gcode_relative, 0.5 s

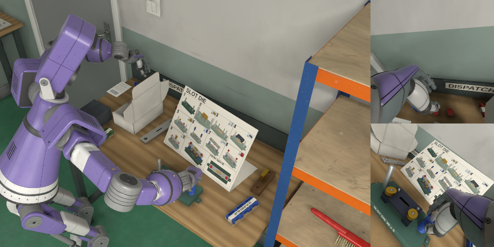R 452 -354 78, 15 9 -98, 80 57 18, 21, tips 15 27 124, 25 62 126, 6 64 125, -10 44 56. L 604 331 169, 26 -34 -90, -68 -73 8, 30, tips 15 -24 125, 24 -70 125, 6 -70 125, -10 -40 66. Base. Camera -131 -1273 1398, 38 64 -67, 85 -52 -1

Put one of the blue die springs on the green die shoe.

T1 G91 G1 X0.1 Y-0.1 Z3.3 A0.0 B0.0 C0.0 S28.8
T1 M100 (thumb) -2.1 -12.0 1.2
T1 M100 (index) 1.3 9.7 1.4
T1 M100 (middle) 0.0 4.3 0.2
T2 G91 G1 X-11.9 Y51.3 Z-46.5 A11.7 B9.9 C10.6 S47.9
T2 M100 (thumb) 0.0 5.0 0.0
T2 M100 (index) 0.0 -4.0 0.0
T2 M100 (middle) 0.0 -5.0 0.0
